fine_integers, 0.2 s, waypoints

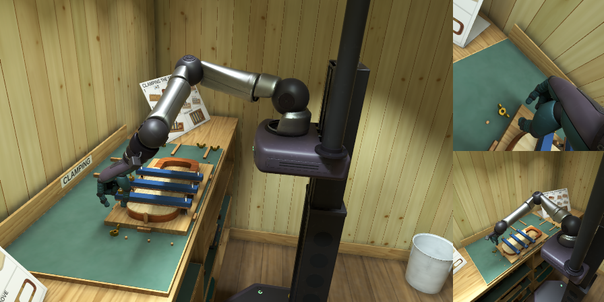R 524 284 105, -1 -1 -100, 99 15 -1, 17, tips 15 25 124, 15 70 126, 7 44 74, -10 40 66, -21 39 60. Base. Camera 125 1067 647, 11 -91 -41, -99 -14 5
52393,28351,10477,-20473,-23825,121,1694,1458,2482,12428,1495,6954,12567,659,4398,7405,-1005,4020,6641,-2127,3914,5958,0,0,0

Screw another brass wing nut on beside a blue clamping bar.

52078,30911,6937,-21685,-22733,39,1725,1449,2443,12410,1479,6913,12564,652,4356,7375,-964,4022,6640,-2100,3886,5981,-72,-7,4
